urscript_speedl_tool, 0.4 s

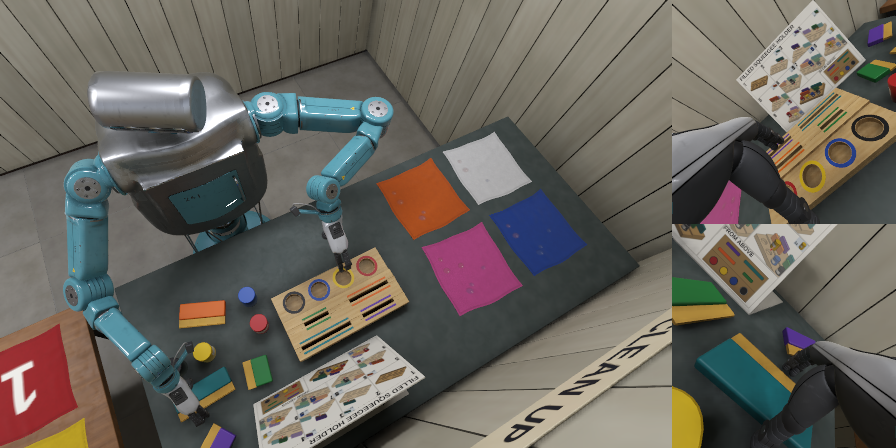R -335 1202 -11, 1 100 0, 53 -1 -85, 92, tips 15 -7 124, 21 100 125, 4 100 125. L 50 1033 385, 0 100 0, -48 0 88, 96, tips 15 12 123, 21 -106 124, 4 -106 125. Base. Camera 2016, 5 91 42, 100 -6 0

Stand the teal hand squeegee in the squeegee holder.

speedl(in_tool([0.000, -0.003, -0.004, 0.00, 0.00, 0.00]), a=5) # right
rq_move(39) # right
set_thumb([0.000, 0.012, 0.000]) # right
set_index([0.000, -0.011, -0.001]) # right
set_middle([0.000, -0.012, 0.000]) # right
speedl(in_tool([0.000, 0.000, 0.000, 0.00, 0.00, 0.00]), a=5) # left
rq_move(0) # left
set_thumb([0.000, 0.000, 0.000]) # left
set_index([0.000, 0.000, 0.000]) # left
set_middle([0.000, 0.000, 0.000]) # left
set_base([0.000, 0.000, 0.000])
